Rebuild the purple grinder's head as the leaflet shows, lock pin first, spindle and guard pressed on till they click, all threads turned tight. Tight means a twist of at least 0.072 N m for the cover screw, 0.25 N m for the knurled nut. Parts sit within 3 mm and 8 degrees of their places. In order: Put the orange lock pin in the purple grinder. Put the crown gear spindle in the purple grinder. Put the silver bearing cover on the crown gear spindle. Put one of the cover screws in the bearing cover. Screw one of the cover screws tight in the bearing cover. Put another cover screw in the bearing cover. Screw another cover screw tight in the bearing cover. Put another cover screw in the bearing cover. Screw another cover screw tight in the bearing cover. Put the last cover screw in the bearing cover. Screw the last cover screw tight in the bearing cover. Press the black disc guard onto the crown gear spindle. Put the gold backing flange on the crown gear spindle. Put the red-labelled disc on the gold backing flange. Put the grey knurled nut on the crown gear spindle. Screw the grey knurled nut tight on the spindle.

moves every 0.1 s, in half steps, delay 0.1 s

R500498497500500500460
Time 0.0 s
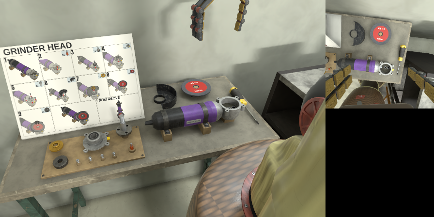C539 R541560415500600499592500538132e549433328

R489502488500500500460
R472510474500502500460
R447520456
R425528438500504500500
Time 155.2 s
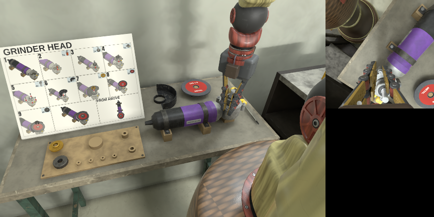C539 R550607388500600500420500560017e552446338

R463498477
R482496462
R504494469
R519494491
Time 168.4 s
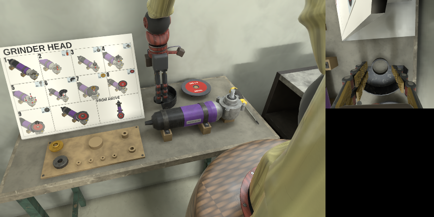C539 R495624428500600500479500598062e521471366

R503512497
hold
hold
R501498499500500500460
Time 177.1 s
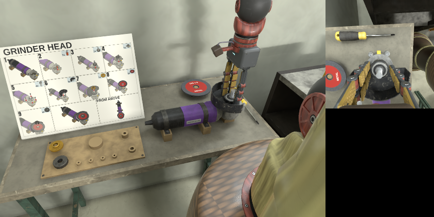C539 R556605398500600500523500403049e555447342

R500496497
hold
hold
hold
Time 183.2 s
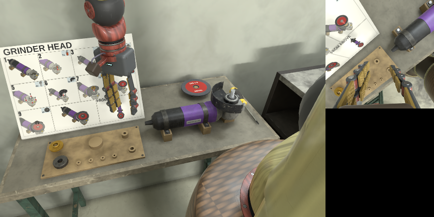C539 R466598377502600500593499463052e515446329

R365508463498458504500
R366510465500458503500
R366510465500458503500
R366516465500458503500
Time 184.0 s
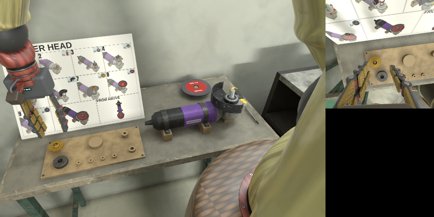C539 R416608365501600500598499517052e484464328

R494532497500490503500
hold
R501498499500500503500
hold
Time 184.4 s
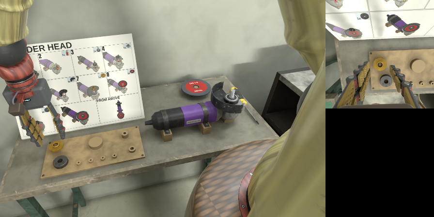C539 R414614364500600500597500523052e480469329

hold
hold
hold
R506496500
hold
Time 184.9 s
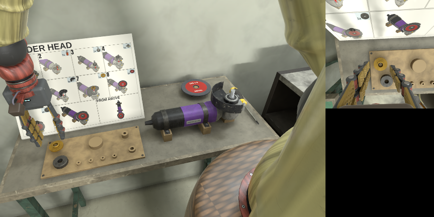C539 R414614364500600500597500523052e480469329

hold
hold
R503516500
R501534501
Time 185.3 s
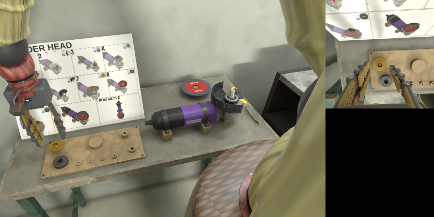C539 R414614364500600500597500523052e480469329

R503544500
R501534501
R504518499
hold
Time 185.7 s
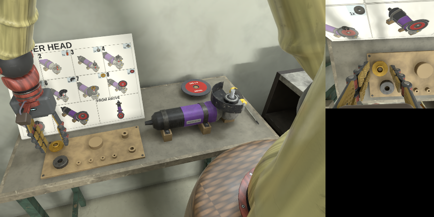C539 R414622365500600500597500523052e477474331

R503496497
R501496499500500500460
R501498499500500500460
R501496499500500500460
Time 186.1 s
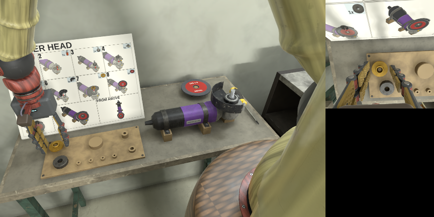C539 R414623365500600500597500523052e477475331

R503496500
R503496500500500500460
R503496500500500500460
R503496497500500500490
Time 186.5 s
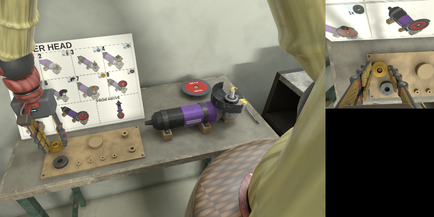C539 R414623365500600500597500523041e477475331

R503496497500500500490
R501496499500500500490
hold
hold
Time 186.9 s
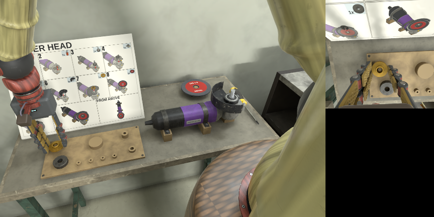C539 R414623365500600500597500523040e477475331

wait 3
R504474499
R507448499500496500500
R515414502501484501500
R535400506500472500500
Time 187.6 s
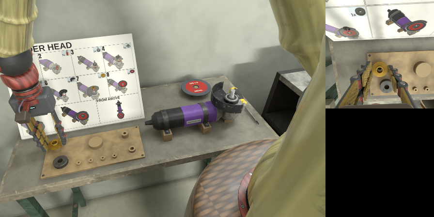C539 R414619365500600500597500524040e478472330

R569410516500464500500
R601436525499460499500
R624466531499460499500
R631480532500460497500
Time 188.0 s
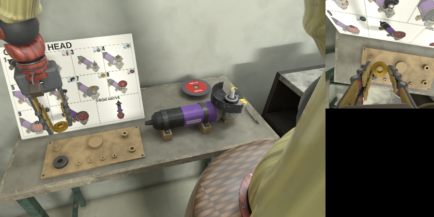C539 R426602367499600500589501545040e491458328

R634488532500460497500
R634488532501458499500
R634488532501458499500
R637488533501458499500
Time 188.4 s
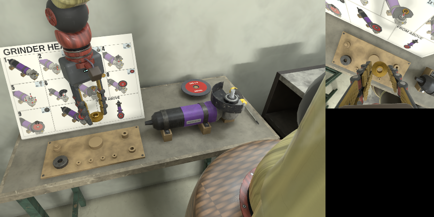C539 R452599374499600500573501568040e506450329

R636488531502460496500
R636488531502460496500
R634490532502458496500
R636490534500458497500
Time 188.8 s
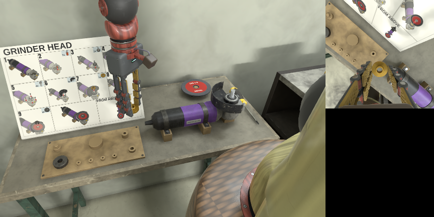C539 R479597380499600500551500586040e520445330

R636488534500458497500
R637488533501460499500
R634488532503460497500
R634488532502460496500
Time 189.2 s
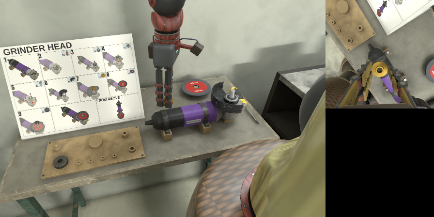C539 R505596386499600500525501597040e533442330

R634488532502458496500
R634490532500458497500
R629490532500462497500
R617490529500466497500
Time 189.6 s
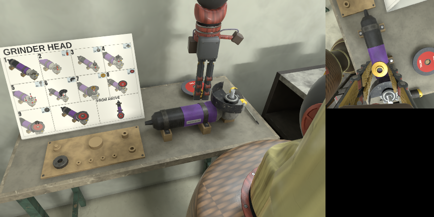C539 R531594392499600500496500600040e545440331

R592494522502474496500
R566496516502482496500
R535498509
hold
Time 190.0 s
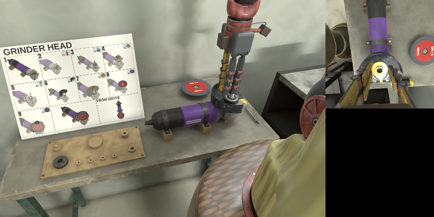C539 R550593396499600500478500597040e552440332

hold
hold
hold
hold
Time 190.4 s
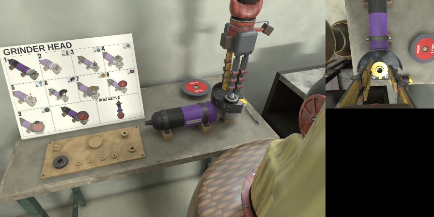C539 R552593397500600500477500597040e552441333

R514498501
R524500503
R528502504
R521504503
R511504501
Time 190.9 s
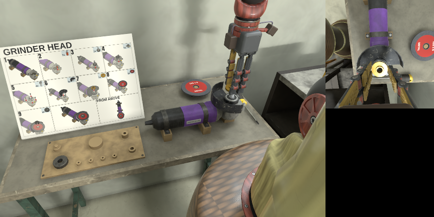C539 R555594398500600500477500597040e554441334

hold
hold
hold
hold
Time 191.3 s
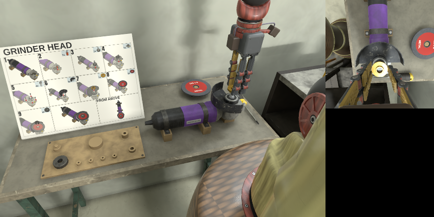C539 R557595398500600500477500597040e554442335

hold
R500496497
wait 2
R499498499
R499504499
R499508499
R500508497
